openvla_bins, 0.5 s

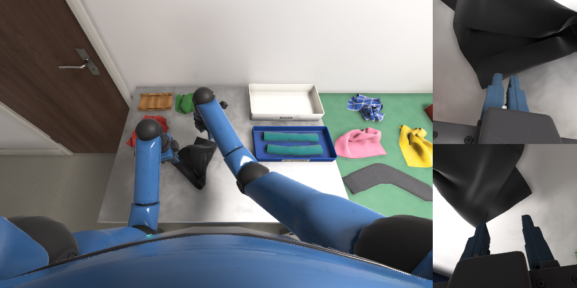R -42 -49 859, 1 48 88, -71 -62 34, 44. L -169 59 786, 16 45 88, 18 86 -47, 9. Base. Head 0 60. Camera 785, 0 -50 -87

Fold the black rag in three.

114 133 136 125 98 74 119 129 111 147 113 87 80 0 128 128 128 128 128
